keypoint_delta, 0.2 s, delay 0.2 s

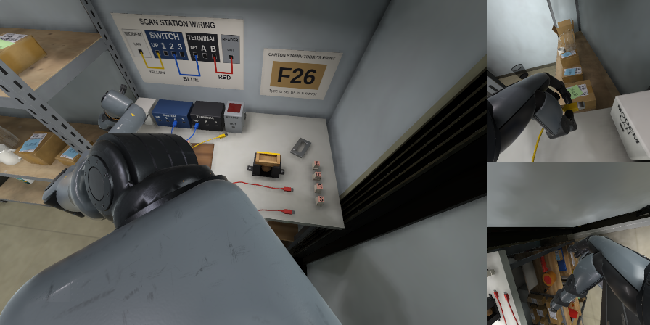R 241 635 -113, -34 26 91, 45 89 -9, 96, tips 17 -13 122, 29 106 123, 6 107 125, -18 107 121. L -535 578 585, -2 93 36, 99 -3 12, 3, tips 18 -31 108, 25 -55 109, 6 -45 63, -14 -43 56. Base. Head 56 56. Camera 655, 0 83 56, 100 0 0

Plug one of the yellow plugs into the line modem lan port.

R500500500r500500500 L503503502495500499504499500t501493498i500508495m500500501r500500500 E500500
